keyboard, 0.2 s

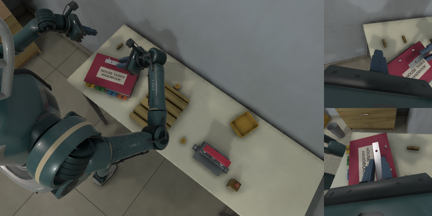R -127 868 506, -73 64 23, 29 0 96, 17. L -248 832 635, 62 71 32, 47 -1 -88, 0. Base. Camera 1755, 6 94 33, 100 -6 0

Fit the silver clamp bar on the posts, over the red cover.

R> x17 B 0 5 0.0
